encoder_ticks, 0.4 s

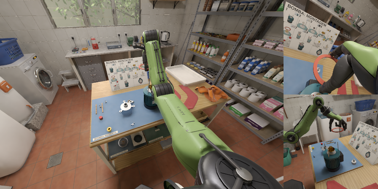R joints 73 19 64 -101 9, 695 -364 344, 0 0 -100, 90 -43 0, 90, tips 16 -4 124, 24 101 126, 6 101 125, -10 41 61. Torso joints 696. Base. Head -27 41. Camera 125 -40 640, 67 -35 -65, -46 -89 0
2875,2266,2774,904,2154,90,16,-4,124,24,101,126,6,101,125,-10,41,61,696,0,0,2048,1737,2511

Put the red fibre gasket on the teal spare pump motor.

2874,2263,2775,904,2155,75,16,0,125,23,99,126,6,99,126,-10,41,62,696,0,0,2021,1737,2511
